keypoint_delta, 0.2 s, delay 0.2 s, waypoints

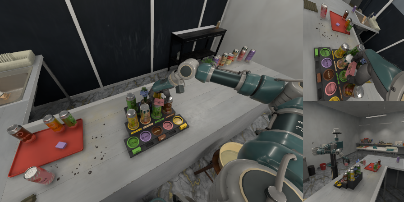R 38 435 420, -1 100 1, -96 -1 26, 45, tips 15 15 124, 24 75 125, 6 75 125, -10 42 56, -22 42 51. Base. Head -28 46. Camera 717, 0 72 69, 100 0 0

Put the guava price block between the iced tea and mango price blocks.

R551508479488500510513501487t501515498i499492499m500493498r500500500l500500500 B500500500 E499500
